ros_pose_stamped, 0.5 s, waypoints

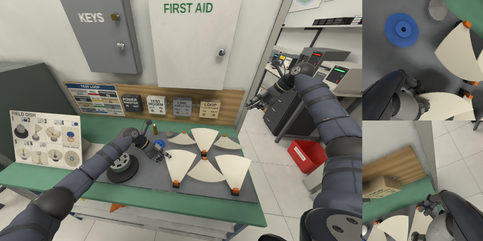R 552 -526 1151, 20 77 -61, 41 -63 -66, 41, tips 15 19 124, 23 75 125, 6 75 125, -10 40 66, -22 39 60. L 526 -80 929, -61 -73 -30, -47 2 88, 0, tips 15 -39 124, 23 -52 125, 6 -52 125, -10 -40 64, -21 -39 58. Base. Camera 133 -26 1469, 76 -24 -61, -30 -95 0
right_pose: {position: {x: 0.5523, y: -0.5264, z: 1.1506}, orientation: {x: -0.883, y: -0.150, z: -0.180, w: 0.406}}
right_gripper: {position: 0.0412}
right_thumb: {thumb_x: 0.0153, thumb_y: 0.0190, thumb_z: 0.1239}
right_index: {index_x: 0.0234, index_y: 0.0751, index_z: 0.1249}
right_middle: {middle_x: 0.0061, middle_y: 0.0752, middle_z: 0.1248}
right_ring: {ring_x: -0.0099, ring_y: 0.0401, ring_z: 0.0664}
right_little: {little_x: -0.0217, little_y: 0.0393, little_z: 0.0598}
left_pose: {position: {x: 0.5261, y: -0.0805, z: 0.9287}, orientation: {x: 0.693, y: -0.415, z: -0.091, w: 0.582}}
left_gripper: {position: 0.0000}
left_thumb: {thumb_x: 0.0153, thumb_y: -0.0395, thumb_z: 0.1239}
left_index: {index_x: 0.0234, index_y: -0.0524, index_z: 0.1250}
left_middle: {middle_x: 0.0062, middle_y: -0.0525, middle_z: 0.1249}
left_ring: {ring_x: -0.0099, ring_y: -0.0405, ring_z: 0.0639}
left_little: {little_x: -0.0209, little_y: -0.0394, little_z: 0.0580}
base: {forward: 0.0000, left: 0.0000, turn_left: 0.000}

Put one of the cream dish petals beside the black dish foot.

right_pose: {position: {x: 0.5524, y: -0.5264, z: 1.1506}, orientation: {x: -0.883, y: -0.150, z: -0.180, w: 0.406}}
right_gripper: {position: 0.0414}
right_thumb: {thumb_x: 0.0154, thumb_y: 0.0187, thumb_z: 0.1239}
right_index: {index_x: 0.0234, index_y: 0.0753, index_z: 0.1249}
right_middle: {middle_x: 0.0060, middle_y: 0.0754, middle_z: 0.1248}
right_little: {little_x: -0.0215, little_y: 0.0393, little_z: 0.0598}
left_pose: {position: {x: 0.5287, y: -0.0792, z: 0.9354}, orientation: {x: 0.683, y: -0.399, z: -0.106, w: 0.602}}
left_thumb: {thumb_x: 0.0174, thumb_y: -0.0568, thumb_z: 0.1170}
left_index: {index_x: 0.0214, index_y: -0.0436, index_z: 0.1213}
left_middle: {middle_x: 0.0051, middle_y: -0.0437, middle_z: 0.1204}
left_ring: {ring_x: -0.0098, ring_y: -0.0402, ring_z: 0.0581}
left_little: {little_x: -0.0202, little_y: -0.0404, little_z: 0.0535}
base: {forward: -0.0002, left: 0.0000, turn_left: 0.000}
